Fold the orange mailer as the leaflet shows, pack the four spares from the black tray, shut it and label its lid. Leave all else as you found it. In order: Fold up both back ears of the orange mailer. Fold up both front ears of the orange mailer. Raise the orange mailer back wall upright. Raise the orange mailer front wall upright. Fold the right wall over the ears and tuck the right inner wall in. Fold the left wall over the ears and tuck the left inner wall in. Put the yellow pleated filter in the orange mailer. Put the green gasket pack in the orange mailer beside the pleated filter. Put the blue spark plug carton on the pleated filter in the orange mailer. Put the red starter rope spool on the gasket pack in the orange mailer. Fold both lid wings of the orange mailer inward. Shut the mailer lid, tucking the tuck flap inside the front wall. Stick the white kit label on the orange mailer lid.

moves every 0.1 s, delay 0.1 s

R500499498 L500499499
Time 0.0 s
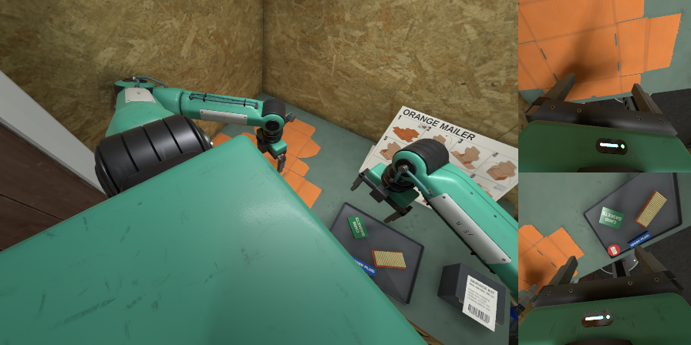C558 R581639311500600500556500417110e620593227 L510657362499600500555500417110e418591366 E556558

R500497498 L500496499
R500491499e499491501 L499490498e501493500
R499482499e499483501 L499482498e501484500
R499476498e500478501 L499476498e501479500
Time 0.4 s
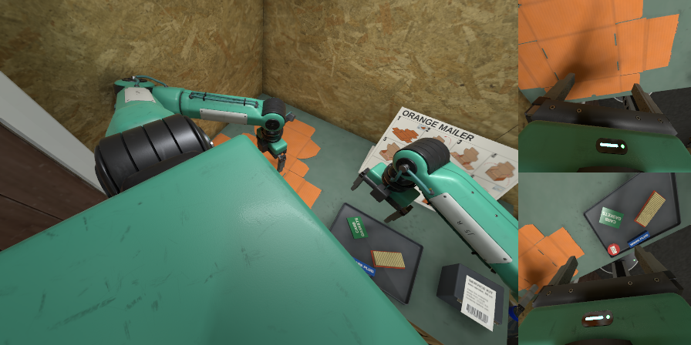C558 R581638311500600500556500417110e620594227 L510656362499600500555500417110e418592366 E556558

R499474498e500477501 L499474498e501479501
R500475498e500477501 L500475499e501480500
R500477499e500478501 L500477499e501480500
R500478499e500479501 L500478499e501481500
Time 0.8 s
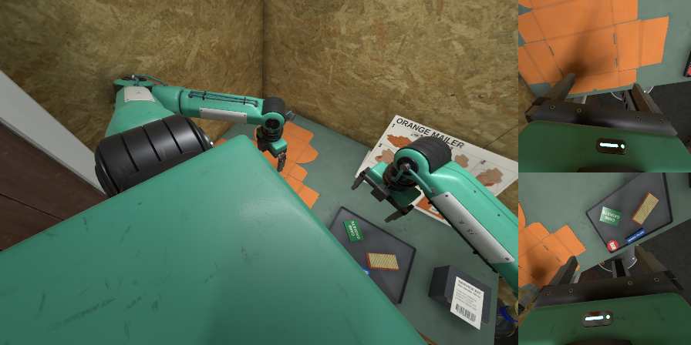C558 R581637311500600500556500417110e620593227 L510655362499600500555500417110e418591367 E556558

R500479499e499480501 L499479498e501482500
R499483498e499482500 L499483498e501484499
R499489498e498487500 L500489498e501489498
R500496498
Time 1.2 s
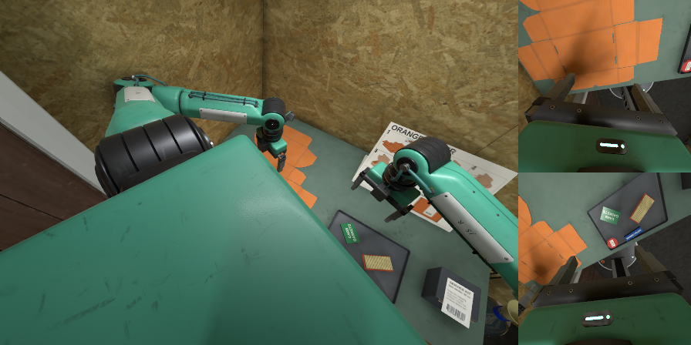C558 R581638311500600500556500417110e620594227 L510656362499600500555500417110e418591367 E556558

hold
hold
hold
L499498499
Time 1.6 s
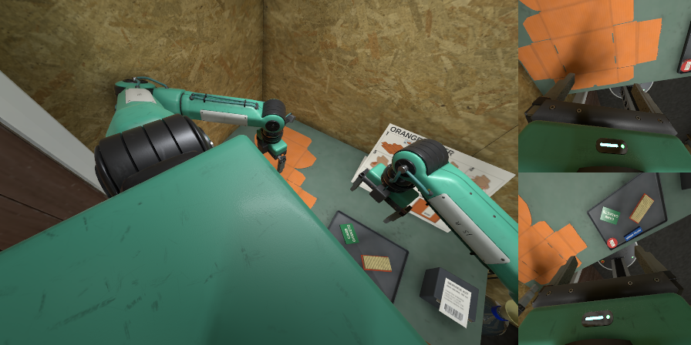C558 R581639311500600499556500417110e620593227 L510657362499600500555500417110e418591366 E556558

R500501497501504505490 L509501500500501496490
R503506495502512515500 L526505502499502490500
R505510493502520524482 L540508505499504486482
R506510494502525531500 L545508506500506484500
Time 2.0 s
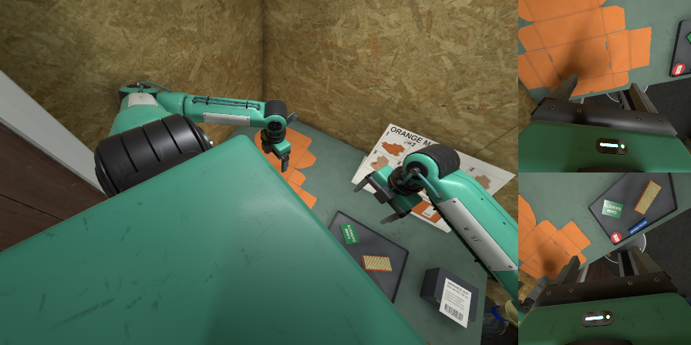C558 R582641310485599502545508411091e621597223 L518659363509600498553494416091e420594365 E556558

R505509496502529535490 L544508506502508483490
R504507497501533537500 L542509507504510482500
R504505498500535539489 L542508508506510482489
R506504500499535540500 L540507509509510482500
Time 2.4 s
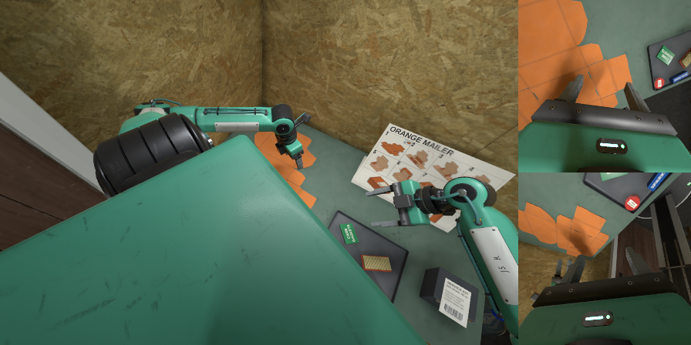C558 R584645309442578522491521403070e617612207 L536664367533594498539485409070e425606362 E556558

R509504501497534540490 L539507509511510482490
R511503502496534540500 L538507510513510482500
R513503502495533540490 L537505510515509483490
R515504502493532541500 L534504510517508484500
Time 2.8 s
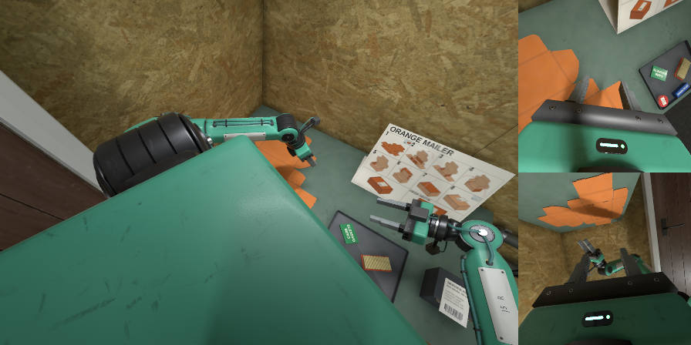C558 R589646310426538555438493422049e607627191 L554667372557582506521492403049e430615358 E556558

R517505503492531542496e461531480 L531504510519508485496
R518506503492530543500e459529483 L530504510521506485500
R519507503493529544500 L527503510521504486500
R521507503493528544500 L524502509520503488500
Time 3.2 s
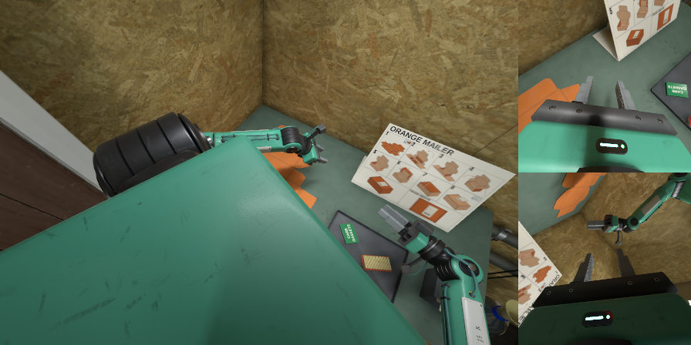C558 R597649312446503584431441458044e591640181 L568669376575564519512516402044e435623353 E556558

R521509503493526546500 L522503508520501491500
R521510503495524546500 L519503508520498493500
R522512502496524547500 L517504508519496495500
R522512501497523547500 L515505508517494498500
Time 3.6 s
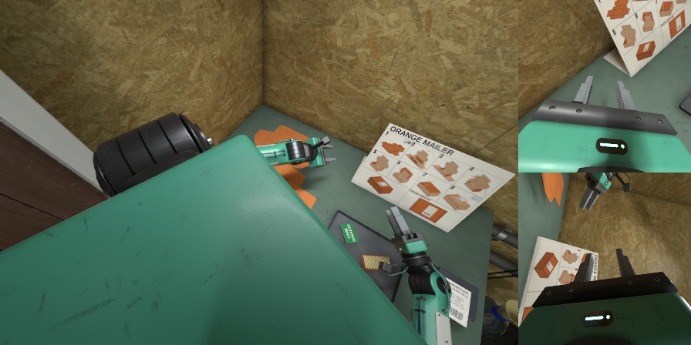C558 R607654313486487598477404484044e574648177 L578671381582545535515542411044e442635341 E556558

R522512501498522547500 L513506508514492502500
R522514501500522547500 L512507508512490505500
R521516500500522547500 L511508508509487507500
R520517499500522545500 L509509507505485509500
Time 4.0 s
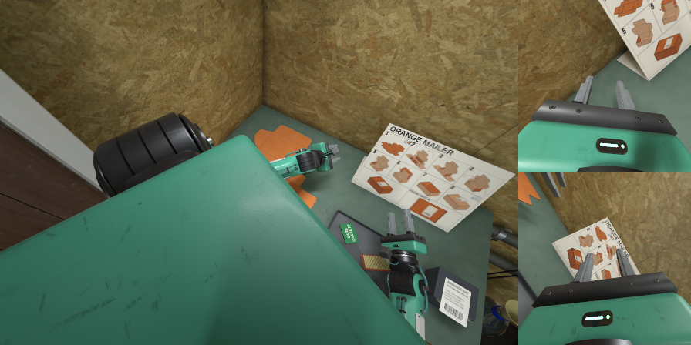C558 R617661314527495596542411483044e562652178 L584674385575539553523560423044e454647325 E556558

R519517499500522543500 L509509507501484512500
R518520498498522541500 L508509507497483513500
R517520498496522539500 L506510505493482514500
R515520497493522537500 L505510504490482515500
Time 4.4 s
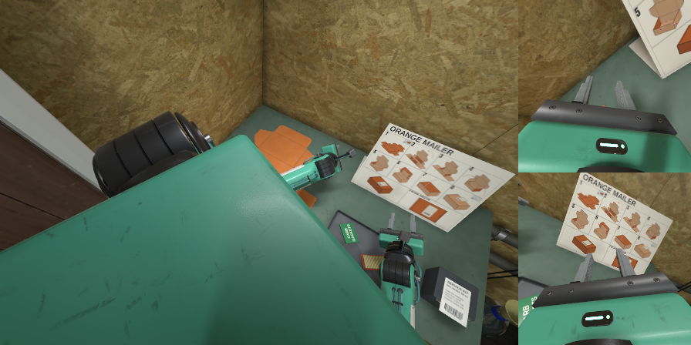C558 R626669313552522583580452463044e559653182 L588678389552551568530564429044e473652313 E556558

R512520495491521535500 L504510502486483515500e553492495
R510520493489519534500 L503510499482484515500
R508519492487518533500 L503509496479486514500
R505517491485518532500 L503508495476489513500
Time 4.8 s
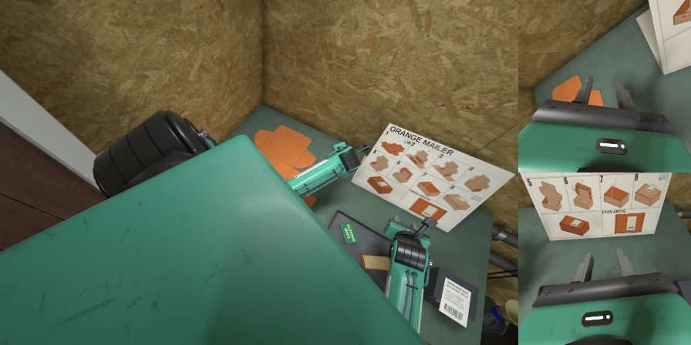C558 R631679311552560561581490442044e560652193 L590683389521574563534555424044e494649310 E556558

R502515489484518532500 L503508493474492511500
R499513488484518531500 L503506491472494508500
R496509487484518529500 L503504490472496505500
R494507486484517527500 L504502489472497503500
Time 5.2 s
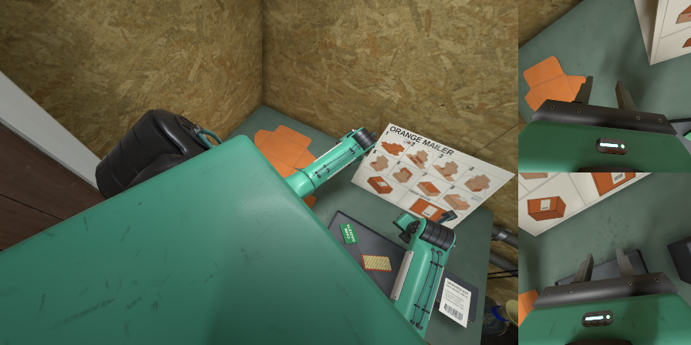C558 R632686307527591532562509422044e563648210 L591687386503595530537527411044e512641315 E556558

R494504487486514523500 L504501489475499500500
R495502490489511518500 L504499491481500498500
R496500492492507512500 L502499493488500498500
R497499494495504506500 L501498496493499498500
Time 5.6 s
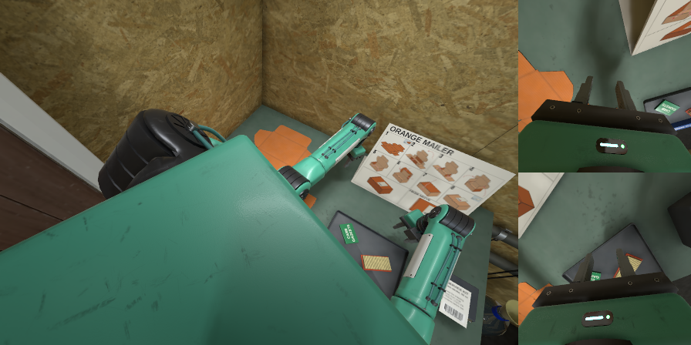C558 R629688303501599512542510410044e569641223 L593688382502600498538497408044e521632322 E556558

R498499496497502503500 L499499497496499499500
hold
hold
L500499499500500500500
hold
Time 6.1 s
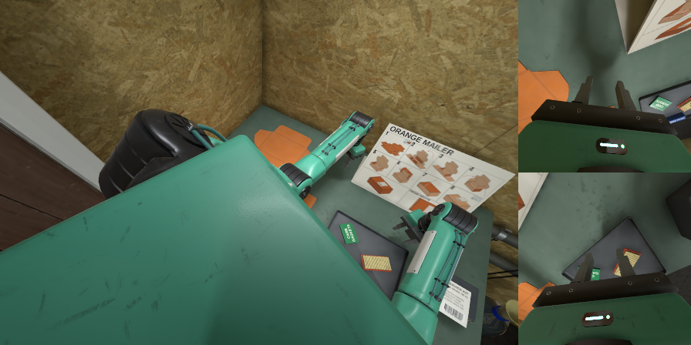C558 R629688302497600508539509408044e570640226 L593688382503600492539492408044e522631323 E556558

hold
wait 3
R499498498 L498498498
R499498497
L499498498
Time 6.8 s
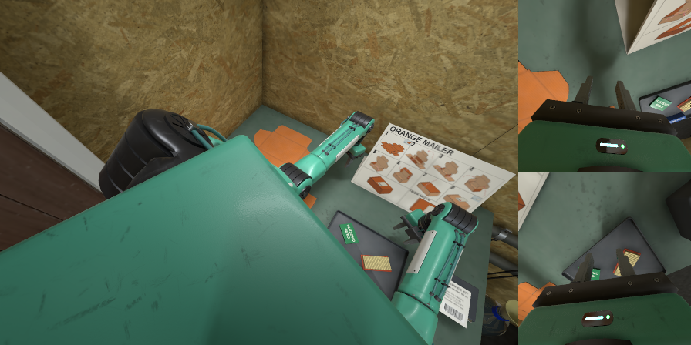C558 R629688302497600508539509408044e570640226 L593688382503600492539491408044e522631323 E556558

hold
hold
B500500501
B500502507
B499506520
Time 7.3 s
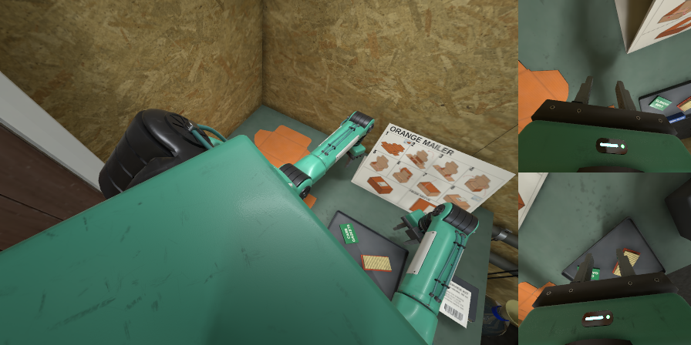C558 R629688301497600508539509408044e570640225 L593687382503600492539491408044e522631323 E556558

R498499500500501500500 B498510534
B496513547
B496516558
B495519566
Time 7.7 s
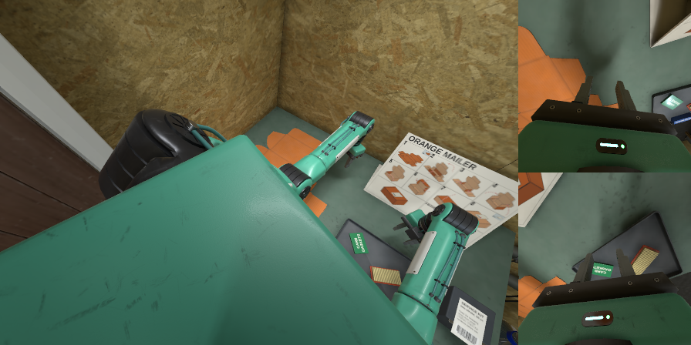C558 R628688302496600508538509408044e569640226 L593687382503600492539492408044e521631324 E556558

B495520571
B494520572
B495520572
B495519567
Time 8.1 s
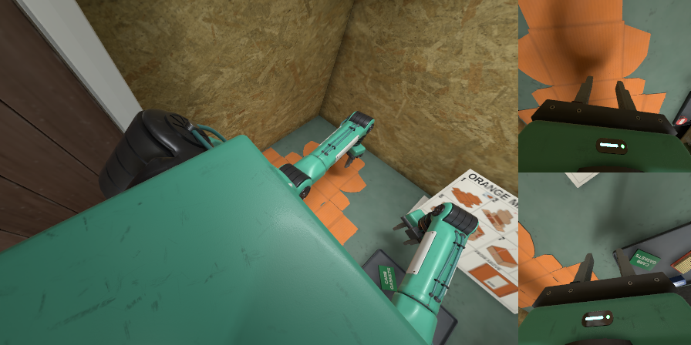C558 R629688301497600508538509408044e570640225 L593688381503600492539491408044e522631323 E556558

B496517561
B496514551
B497511539
B498507525
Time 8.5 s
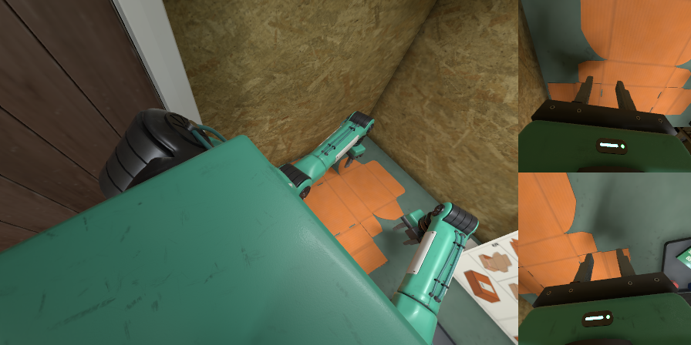C558 R629687301497600508538508408044e570640225 L594688381503600492539491408044e523631322 E556558

B500503511
hold
hold
hold
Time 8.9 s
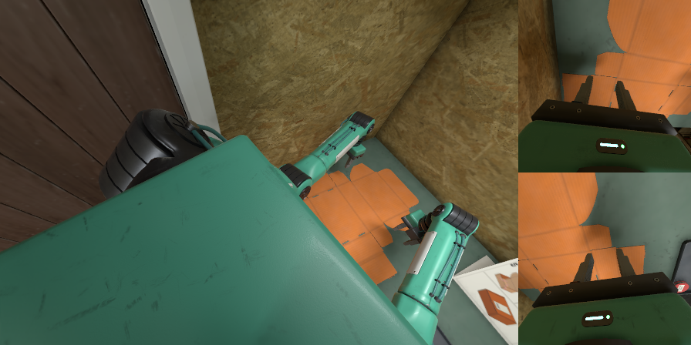C558 R629688301497600508538509408044e571640225 L594687381503600492539491408044e523631323 E556558

hold
R498498500
hold
hold
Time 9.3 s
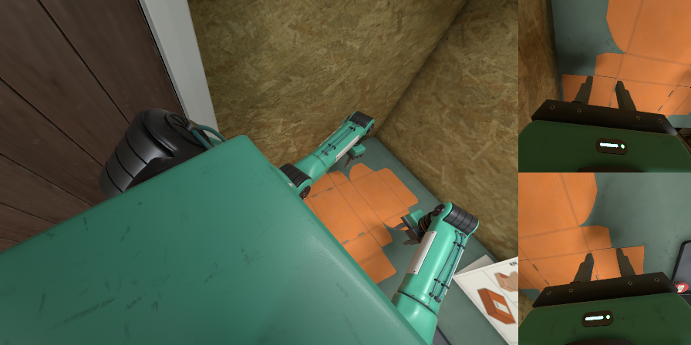C558 R629687301497600508538509408044e570640225 L593687382503600492539491408044e522631323 E556558

hold
E494500
E474500
E442500
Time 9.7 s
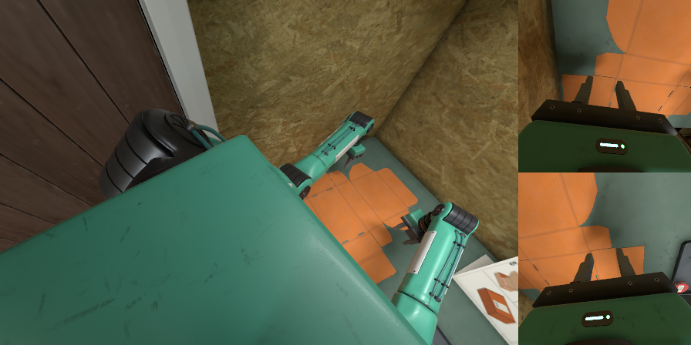C558 R629688302497600508539509408044e570640226 L593687382503600492540491409044e522631323 E555558

E408500
E381500
E364500
E361500
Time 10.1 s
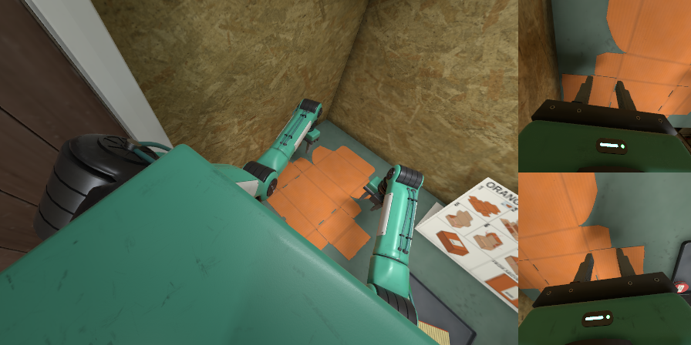C558 R600687340494600506566509426044e569640249 L540687404506600494567491426044e492631326 E537558

E372500
E396500
E431500
hold
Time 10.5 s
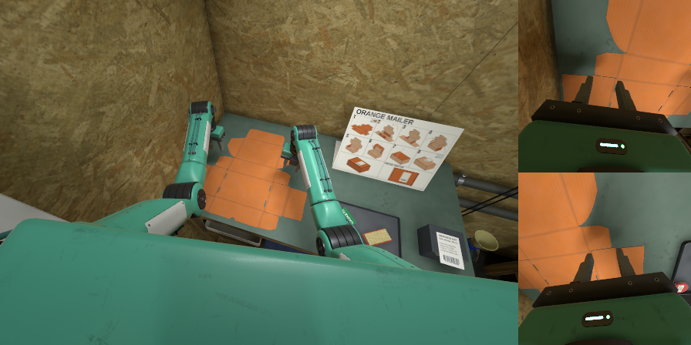C558 R528688377492600502596509473044e551640284 L443687399508600498596491473044e445631307 E504558

hold
hold
hold
hold
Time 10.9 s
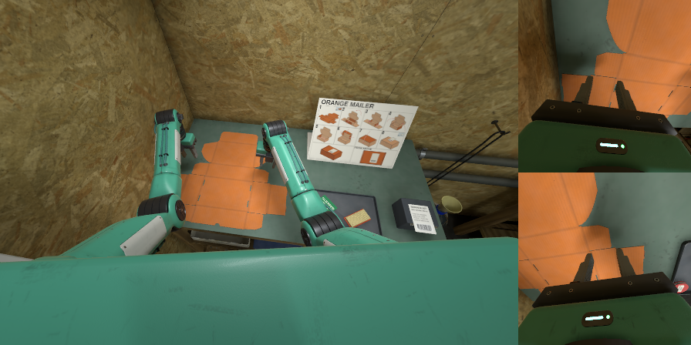C558 R510688379491600501598509485044e544640290 L423687391508600499599491486044e436631300 E497558

hold
R500501499 L500501498
R500511498 L500510498
R499522498 L499522498
R499534498500499500500 L499534498
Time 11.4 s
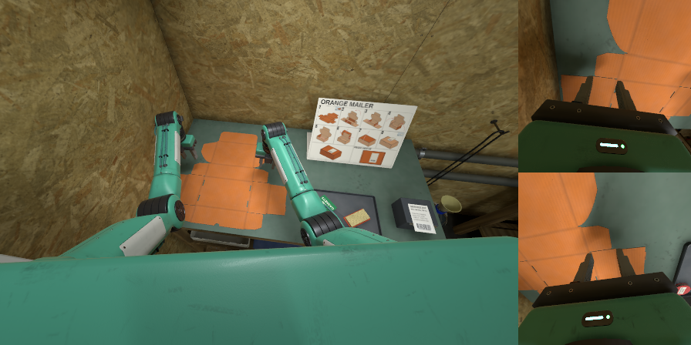C558 R510691379491600501598509485044e544640290 L423691391508600499599491486044e436631300 E497558

R498541499 L498541497
R498541498 L498541497
R499534498 L499535497
R500522498 L500524498
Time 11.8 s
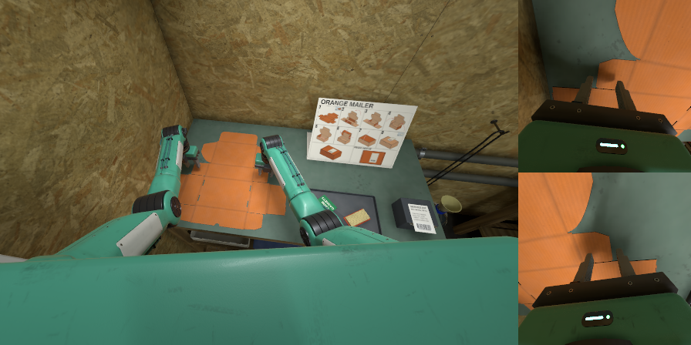C558 R509708379492600501599509486044e543639290 L422709390509600498599491486044e433629301 E497558

R500512499 L500513498
R501504499 L501504498
R501504499
hold
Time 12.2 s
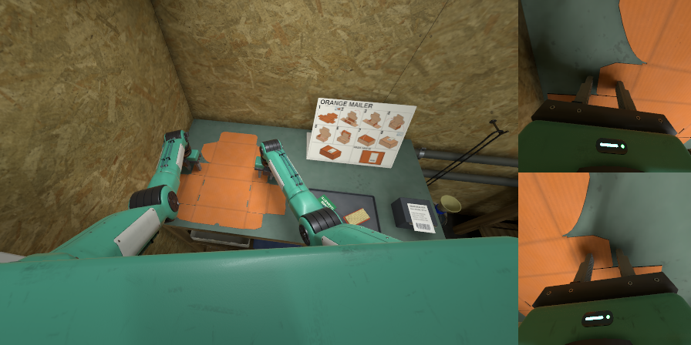C558 R508712380492600502599508486044e543639293 L421713391508600499599492485044e431627305 E497558

hold
R495503500 L506502498
R491502500 L511501497
R489500501 L512500497
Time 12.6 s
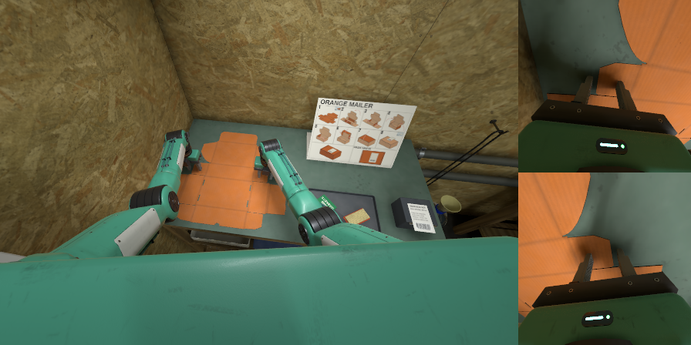C558 R508712380493600501599507485046e542638293 L422713391507600499599493486045e432627305 E497558

R490498500 L510498498
R493494500 L507493498
R494488499 L507488498501500498500
R491480499503500502500 L511481496502500498500
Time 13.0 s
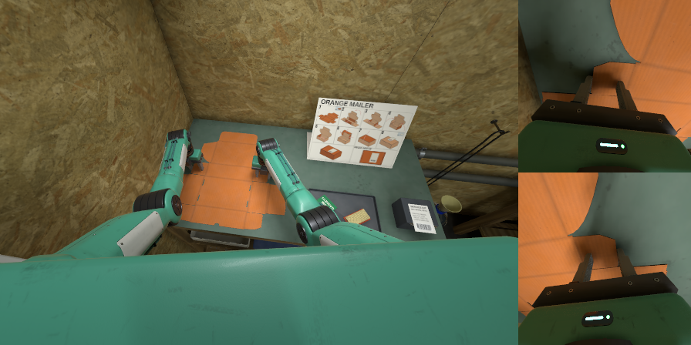C558 R506711380493600501599507485046e541637292 L424711390507600499599493486046e434629302 E497558

R486474499505500501500 L516476496504500498500
R479472501507500502507e495502495 L523474494506500496507
R471475502508500505500e499501498 L531477494506499493500
R463482503508501509500e499500500 L538485493505499490500
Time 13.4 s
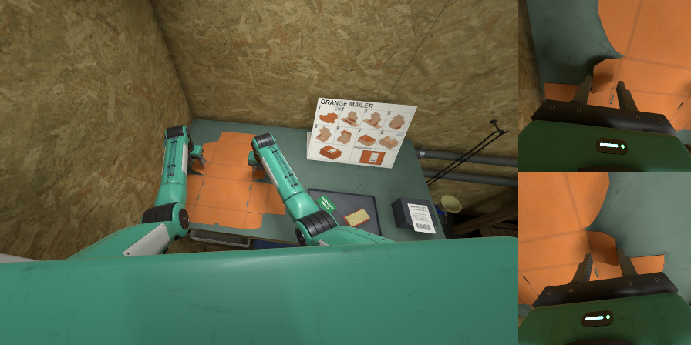C558 R501701381494599509599507486048e540639290 L429700390509599507599493485048e438635296 E497558

R458492504507501512490e499499502 L542495492503499487490
R459507504504501513500e496499502 L539509493500500486500
R467522503501500513476e493499501 L533523493498500487483
R477534501500500512500e499500500 L523533495497500488500
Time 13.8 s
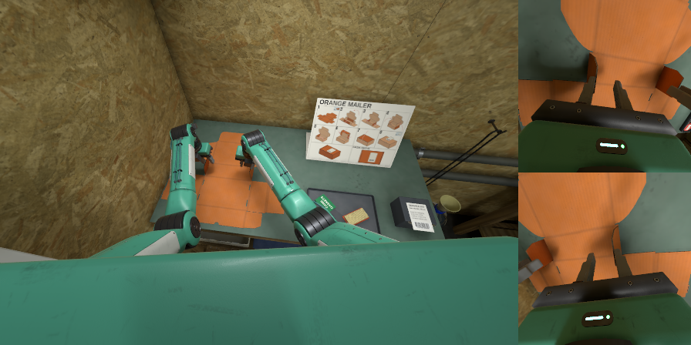C557 R484694386481596518597522486025e538638294 L444695390523597512597479486024e445638293 E497558

R487536500501500510500e506501502 L514533496497500489500
R491520500502500509500e504499503 L511517498499500491500
R495514496502500507500 L508513494500500493500
R498510496501500505500 L505509495
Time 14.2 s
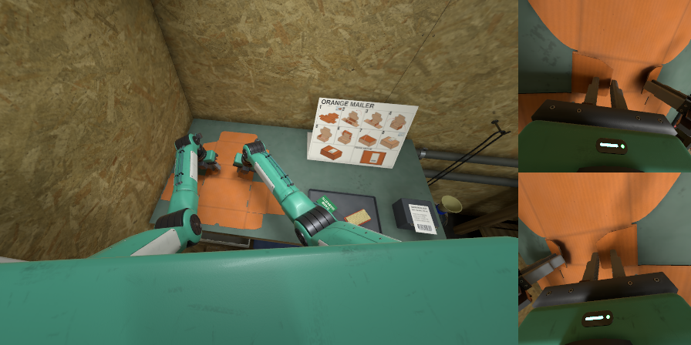C558 R479707383468593519593535486022e540638291 L451708386537593508593465487022e447637290 E497558

R499504498500500502504 L501505498500500499503
R503493498499500497500 L498493500500500503500
R510482498499500492519 L491481501501500508518
R525475496498500488500 L476474503502500512500
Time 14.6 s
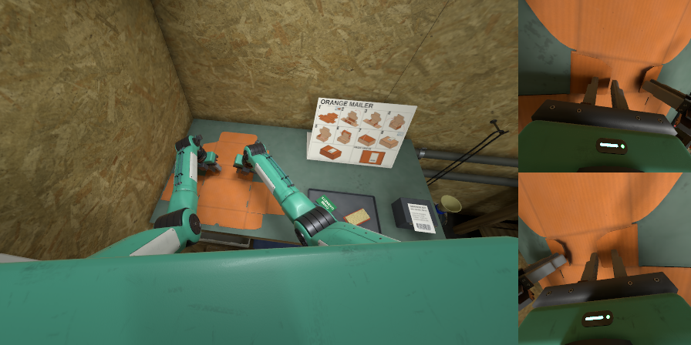C558 R480707383468593519593534486035e540638291 L450707386535593509593466487035e446637291 E497558

R537475491498500485500 L464475500502500515500
R537487477498500486500 L459486487502500514500
R529499462498500490500 L463500471501500510500
R519506449499500493500 L469508457500500507500e496519464
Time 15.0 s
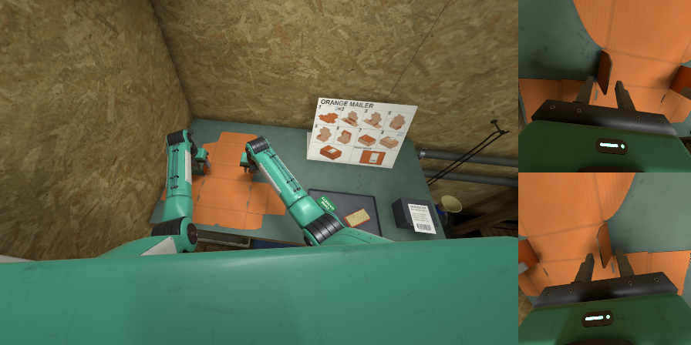C558 R493700376487598516598515486042e546641287 L435700383517598512598485486042e444640286 E497558

R511508443499500495503 L475509448500500504503
R508510440498500497500 L477509445499500503500
R509510440497500499500e517514458 L476510445498500502500
R509510441496499500500 L475510446496500501500
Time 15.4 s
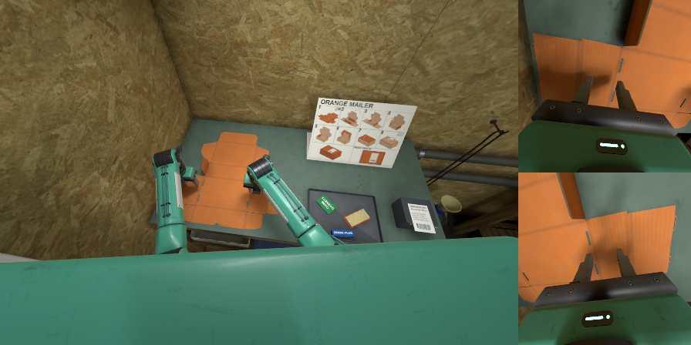C558 R498703353493599514599509485045e553650270 L423704362511599511599491486045e442649268 E497558

R510510443494499500500 L476511447495501501500
R506514450492499501500 L482514454493501501500
R501518459492500501500 L489518461491501501500
R499516477495500501500 L496516478494500501500
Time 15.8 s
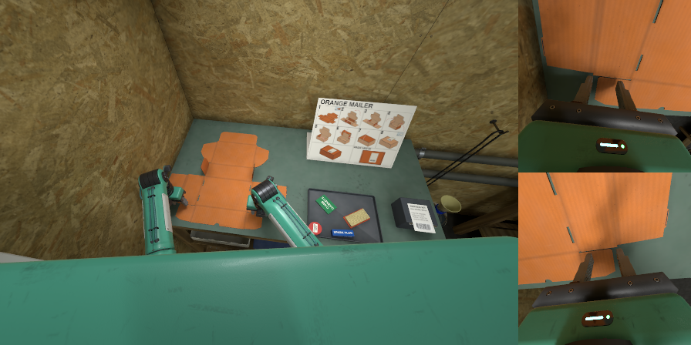C558 R501709330492600505599509486045e559654253 L414710341509600503599491486045e438654252 E497558

R500511493 L499512492
R501506500499500500500
L501504500
hold
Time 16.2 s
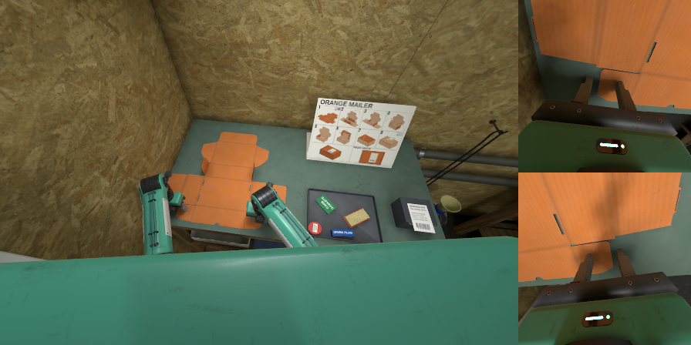C558 R500713327492600501599509486044e559655250 L413713338508600499599492486045e437654250 E497558

hold
R495502499 L507503497
R491501499 L512501496
R489500499 L513500495
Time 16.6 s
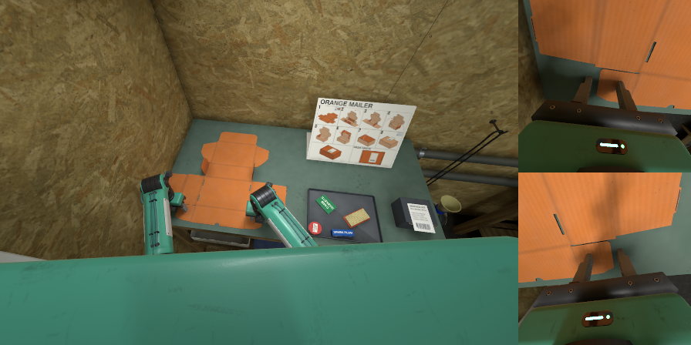C558 R500713326493600501599507485047e558655250 L414713337507600499599493486046e437654250 E497558

R491498499 L510498497
R494494499 L507494498
R494488499501499502500 L507488498e507500500
R491480500505500501497 L510482498504500498497e511500495
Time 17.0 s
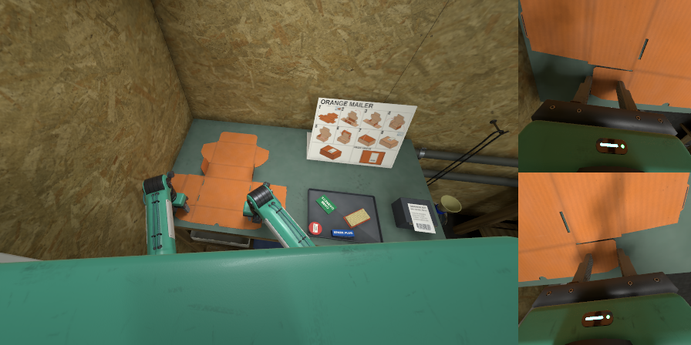C558 R498711326493600501599507485047e557654250 L417711336507600499599493486047e440654247 E497558

R487476501508501501500 L515477498508500497500
R479474502511501502500 L522475497511499495500
R471475503513501504500 L530477496512499493500
R462481505513501508505 L537485495510499489505
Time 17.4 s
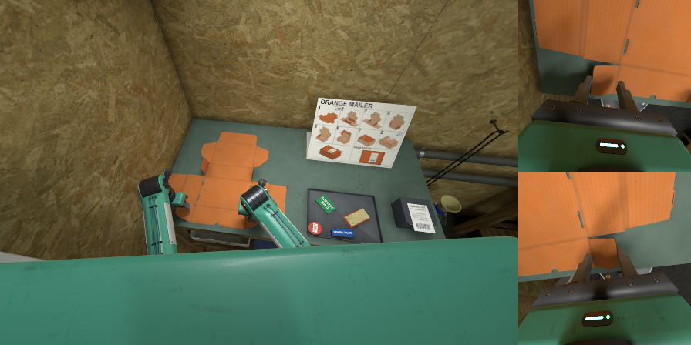C558 R493701327495599513599507486049e555655249 L421700336509599513599493486048e444655243 E497558

R457491505511501512490 L542494494507499486490
R458507505507501514500 L541509494502499485486
R466523504503500513482e496501496 L534523496498499485484e510500493
R478535503500500511500 L522533497497500487500
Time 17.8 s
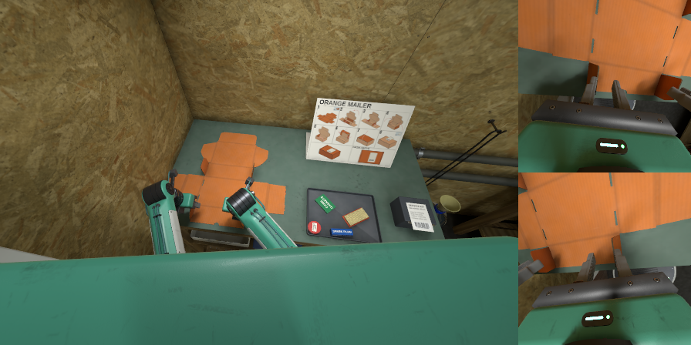C557 R477695331482594528597522486024e548654248 L437696335524595522597479486020e453654238 E497558

R486535502500500510500 L514531499498500489500
R489520501501500510500 L511520498499500491500
R495516498502500508500 L508515497499500493500
R498511497 L505510497500500496500
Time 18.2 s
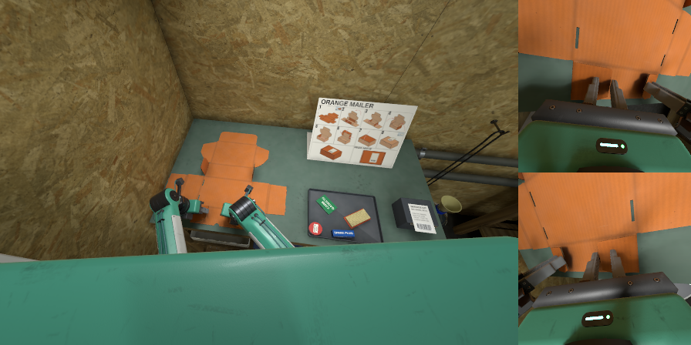C558 R472707330470591528593535486022e550654245 L443708332537591519593465487023e454654234 E497558

R500505498500500501504 L502505499500500499503
R503493499499500497500 L498493499500500503500
R511482498498500492518 L491481501501500508519
R526474496498500488500 L475474503502500513500
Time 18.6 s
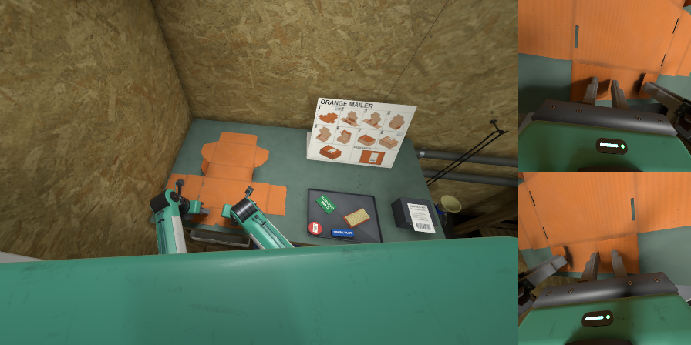C558 R472707330471591529593534486035e550654244 L443707332536591519593466487035e454654235 E497558

R537476497498500484507 L463475506502500516500
R530487512497499485500 L469482519500500514500e485502521
R513498530496499488509 L482488533497501511500e488500538
R497506543496500491500 L496492543494501508500
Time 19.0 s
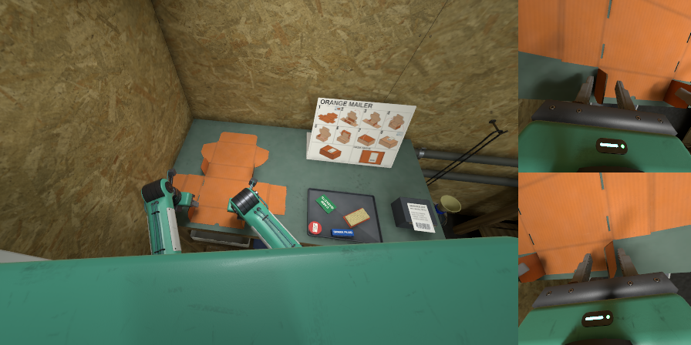C557 R484699334490596525598514486057e552654249 L430698340517596520598486486042e449654239 E497558

R488508545497500494500e476487549 L504492543494500505503
R490504527498500497500e491490537 L504493525496500503500
Re508495523 L502496505
R501499498501500500523e514498517 L502497498
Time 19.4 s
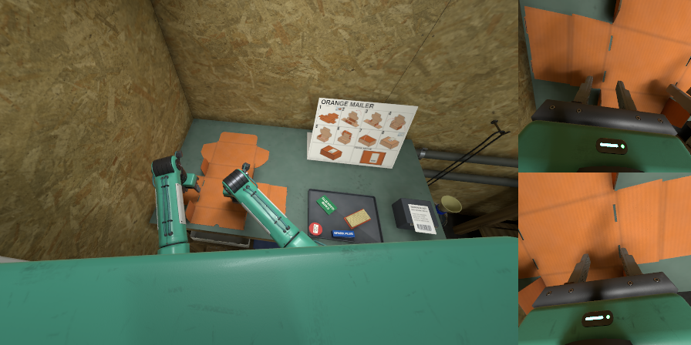C558 R481702346498598520599505486058e545650265 L431696352510599512599492486045e447652254 E497558

R492507509500500499500e496491526 L505495514499500502500
R481519524497500497511e482481543 L507494535496500504500
R480525526497500496500e482478546 L506495543494501504500
R488525518498500497500e486483532 L505498539494501504500
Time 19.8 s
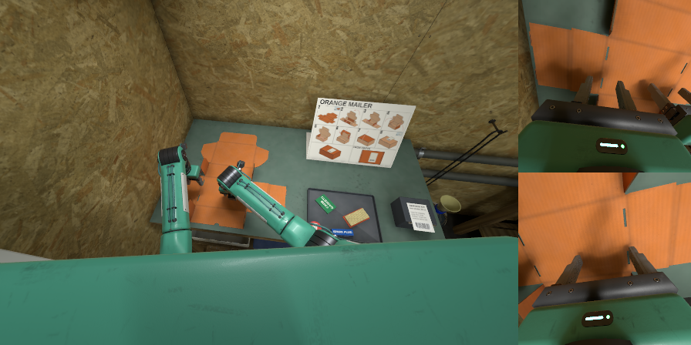C557 R475707354501598518599502486090e544646279 L432694363506599509599495486045e445650265 E497558

R494520502e492491513 L506498533495500504500
R498514488e500498503 L506497526496500503500
R500516476e506503497 L504499521498500502500
R499516467e508508489 L501501516499500502500
